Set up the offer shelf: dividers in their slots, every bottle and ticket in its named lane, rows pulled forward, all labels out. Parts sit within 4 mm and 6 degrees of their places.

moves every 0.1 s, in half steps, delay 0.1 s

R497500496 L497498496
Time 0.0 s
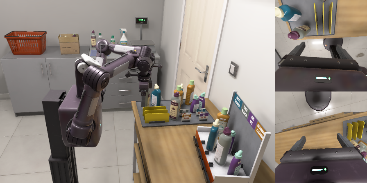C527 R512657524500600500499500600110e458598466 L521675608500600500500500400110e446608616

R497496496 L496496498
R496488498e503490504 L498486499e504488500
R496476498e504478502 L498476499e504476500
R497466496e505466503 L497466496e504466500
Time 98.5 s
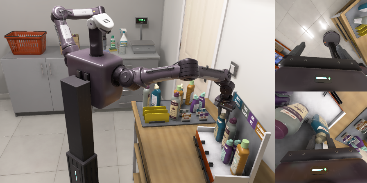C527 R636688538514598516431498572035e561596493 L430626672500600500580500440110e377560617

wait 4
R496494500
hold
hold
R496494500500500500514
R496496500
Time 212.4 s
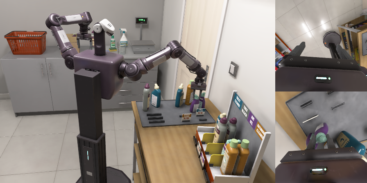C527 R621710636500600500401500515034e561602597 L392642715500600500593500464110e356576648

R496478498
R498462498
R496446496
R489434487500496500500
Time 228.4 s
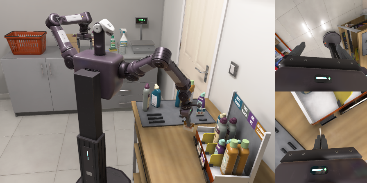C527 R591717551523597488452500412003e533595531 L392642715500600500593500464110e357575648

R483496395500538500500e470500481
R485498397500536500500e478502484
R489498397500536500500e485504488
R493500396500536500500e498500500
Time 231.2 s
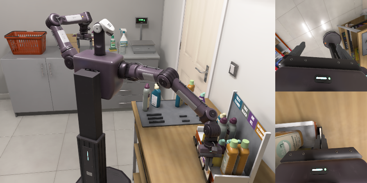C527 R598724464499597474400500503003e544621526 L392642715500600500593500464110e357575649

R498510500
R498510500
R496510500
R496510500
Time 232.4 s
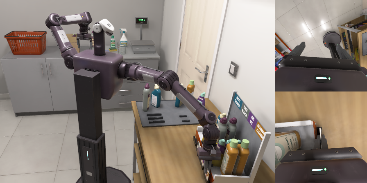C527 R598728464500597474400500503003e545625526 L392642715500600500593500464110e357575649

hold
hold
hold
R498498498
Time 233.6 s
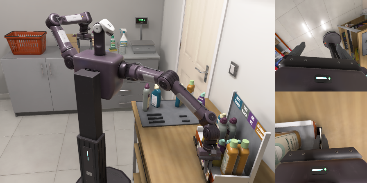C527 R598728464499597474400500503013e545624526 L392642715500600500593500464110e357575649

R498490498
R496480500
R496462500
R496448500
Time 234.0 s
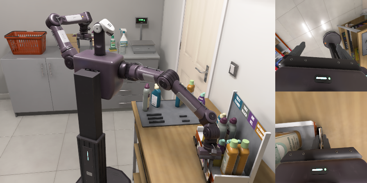C527 R598727464499597474400500503013e544623526 L392642715500600500593500464110e357575649

R490450505502498500500
R484462516504494500500
R477478535506486499500
R473488553508476499500
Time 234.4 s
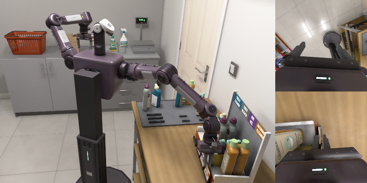C527 R597716466500597475400500501013e541614526 L392642715500600500593500464110e357575649

R478492579508470501500
R488494598506466501500
R495496607506464501500
R499496611506462501500
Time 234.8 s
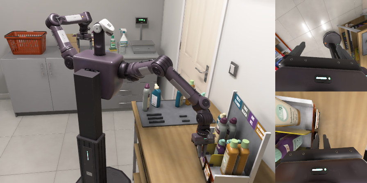C527 R593715482504598480402500479013e534603526 L392642715500600500593500464110e357575649

R501496610506462501500
R503496608506462501500
R507494606504464504500
R511496605504464504500
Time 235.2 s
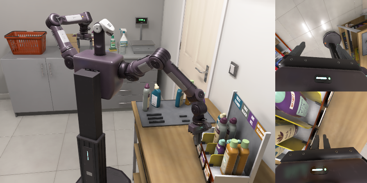C527 R594714507508599486413501452013e531595530 L392642715500600500593500464110e357575649

R521496604504462504500
R533496603504462504500
R544498598504464504500e536510520
R552498595504464504500
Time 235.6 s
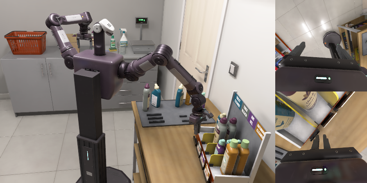C527 R599713531509599491430500429013e536593536 L392642715500600500593500464110e357575649

R554498591504464504500
R556498591502464504500
R558498590502464502500
R558498590502464502500
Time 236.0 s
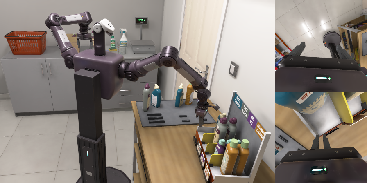C527 R611713551507600496452500412013e546597542 L392642715500600500593500464110e357575649

R559498588502464504500
R559498586500466504500
R556500579500468504500
R551500567500472502500
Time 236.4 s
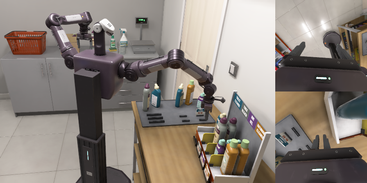C527 R625713572505600499478500402013e558604553 L392642715500600500593500464110e356575648

R546498560502474502500e535546551
R539498550502478502500
R535498543500480502500
R528498537500484502500
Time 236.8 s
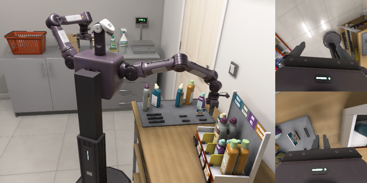C527 R636714585502600500498500400013e566613565 L392642715500600500593500464110e356576648

R519500528500488500500
R510498515500492500500
hold
hold
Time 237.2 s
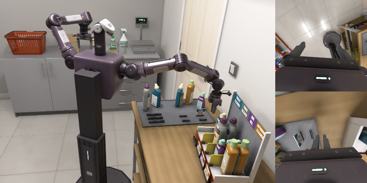C527 R641714592501600500508499400013e568616575 L392642715500600500593500464110e356576648

hold
hold
hold
R494498499
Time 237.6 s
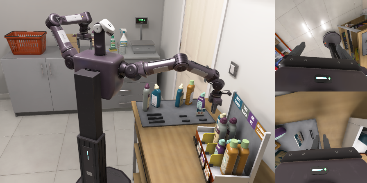C527 R641714591501600500508500400013e568616575 L392641715500600500593500464110e356576648

hold
hold
hold
B504504500
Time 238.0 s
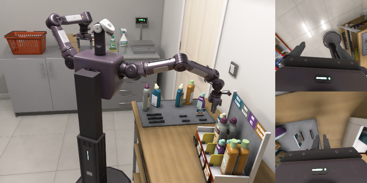C527 R641714592501600500508500400013e568616575 L392642715500600500593500464110e356576648

B513513500
B523524499
B531531498
B534534499
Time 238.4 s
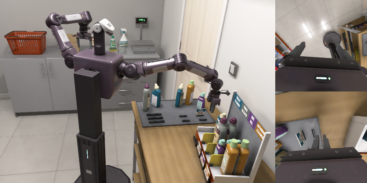C527 R639714596501600501508500400013e565615581 L390641720500600501593501463110e354576655

B530531500
B521522500
B509509499
hold
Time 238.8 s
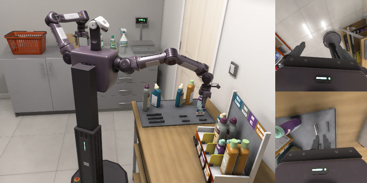C527 R630713617502600499508499400013e557616598 L380643742500600499593499464110e346576672

hold
R501502494502500500500
hold
hold
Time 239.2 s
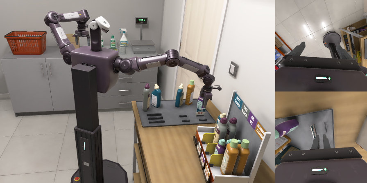C527 R631714612501600501507501400013e557616597 L383640736500600501593500463110e346575671

hold
hold
hold
hold
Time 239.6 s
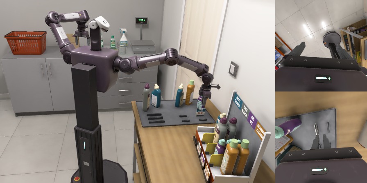C527 R630713616502600500507500400013e557615597 L381642740500600499593500463110e346576672

R498498496
L496502502
hold
hold
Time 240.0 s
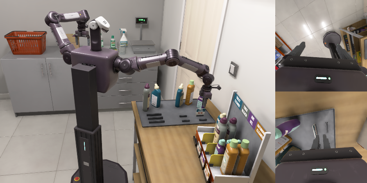C527 R631714614501600500507500400013e557616597 L383641739500600500593500463110e346576672

hold
R494502503500498500505
R493508511500494500500
R491516525500490502500
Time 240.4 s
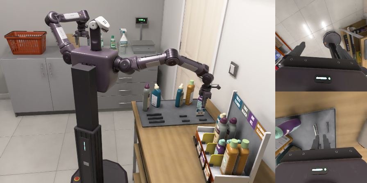C527 R630714615501600500508500400013e557616598 L382642739500600500593500463110e346576672

R490524533500490502500
R493536527500492500500
R493546513500494500500
R494548503
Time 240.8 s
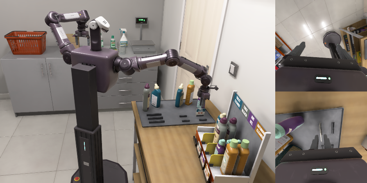C527 R629720621500600500515500401018e558618602 L382642739500600500593500463110e346576672

R496542498
R496530496
R498520498
R498508500
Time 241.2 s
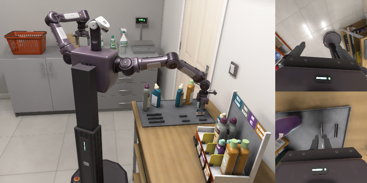C527 R629730622500600500516500401018e560623604 L382642739500600500593500463110e346576672

R496500498
hold
hold
hold
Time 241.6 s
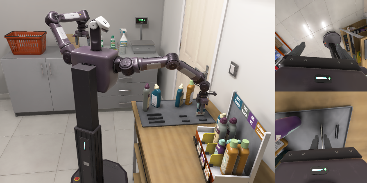C527 R629731622500600500516500401018e560624604 L382642739500600500593500463110e346576672

hold
R496496500
hold
hold
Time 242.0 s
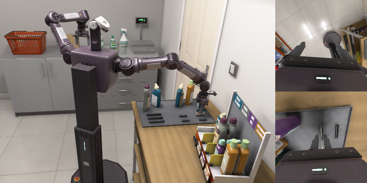C527 R629731622500600500516500401018e560624604 L382642739500600500593500463110e346576672

hold
hold
R498496498500500500482
hold
hold
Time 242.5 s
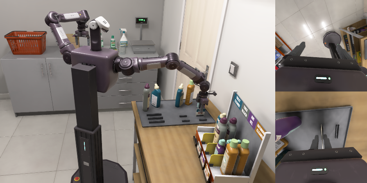C527 R629731622500600500516500401018e560624604 L382642739500600500593500463110e346576672

hold
R496498498
hold
R496492502
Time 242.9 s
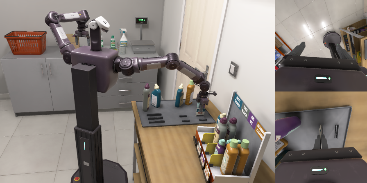C527 R629731622500600500516500401003e560624604 L382642739500600500593500463110e346576672

R496480502
R494464501
R494452497502502500500
R491456487500508500500
